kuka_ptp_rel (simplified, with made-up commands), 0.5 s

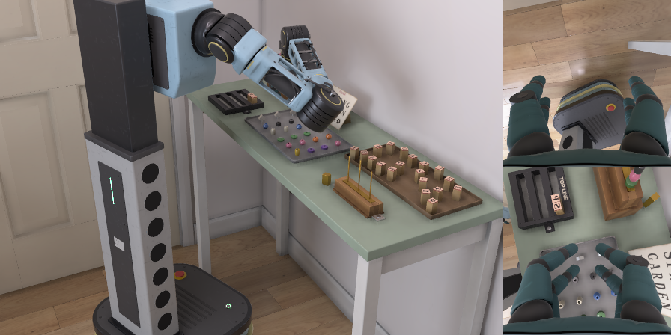R joints 28 48 -37 130 59 -81 90, 418 -107 922, 27 41 -87, 84 -54 0, 24, tips 19 -20 131, 19 20 131, -19 20 131, -19 -20 131. L joints 15 48 -102 63 -155 14 45, 145 378 464, 0 0 -100, 87 -49 0, 112, tips 19 66 131, 19 -66 131, -19 -66 131, -19 66 131. Torso joints 695. Base. Camera -977 -1303 1626, 64 61 -47, 69 -73 -1

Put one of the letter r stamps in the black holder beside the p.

R: PTP_REL {A1 -24.48, A2 42.96, A3 16.85, A4 1.95, A5 23.97, A6 34.11, A7 -5.84}
R: GRIP(23.7)
L: PTP_REL {A1 0.19, A2 -0.15, A3 -0.30, A4 -0.25, A5 0.40, A6 -0.15, A7 -0.19}
